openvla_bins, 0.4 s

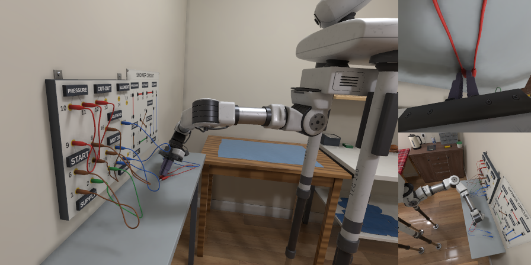R -162 182 997, -37 89 -29, 84 18 -51, 10. Base. Camera 1247, 6 -97 -24

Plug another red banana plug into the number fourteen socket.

120 120 135 128 128 128 0 128 128 128
